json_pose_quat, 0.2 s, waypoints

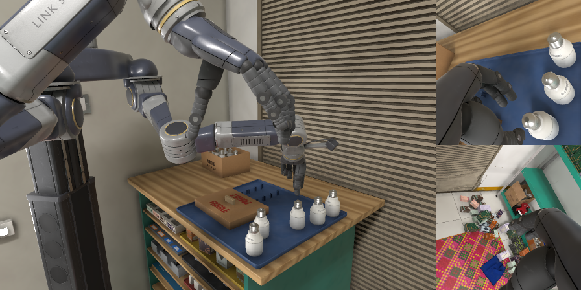R 482 -346 435, 0 0 -100, 100 0 0, 96, tips 15 -12 123, 21 106 124, 4 106 125, -13 107 122, -28 104 102. L 590 174 142, -1 1 -100, -9 -100 -1, 37, tips 15 -21 125, 24 -73 125, 6 -73 126, -10 -40 66, -22 -39 60. Base. Camera 539 -701 510, -22 94 -25, 98 21 -4
{"right": {"position": [0.482, -0.346, 0.435], "rotation": [0.002, -0.707, -0.707, 0.000], "gripper": 0.096, "thumb": [0.015, -0.012, 0.123], "index": [0.021, 0.106, 0.124], "middle": [0.004, 0.106, 0.125], "ring": [-0.013, 0.107, 0.122], "little": [-0.028, 0.104, 0.102]}, "left": {"position": [0.590, 0.174, 0.142], "rotation": [0.003, -0.999, 0.047, 0.004], "gripper": 0.037, "thumb": [0.015, -0.021, 0.125], "index": [0.024, -0.073, 0.125], "middle": [0.006, -0.073, 0.126], "ring": [-0.010, -0.040, 0.066], "little": [-0.022, -0.039, 0.060]}, "base": [0.000, 0.000, 0.000]}

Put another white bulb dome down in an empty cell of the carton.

{"right": {"position": [0.482, -0.345, 0.435], "rotation": [0.001, -0.707, -0.707, 0.000]}, "left": {"position": [0.593, 0.170, 0.128], "rotation": [0.000, -0.999, 0.052, 0.000], "thumb": [0.015, -0.021, 0.124], "little": [-0.021, -0.039, 0.060]}}
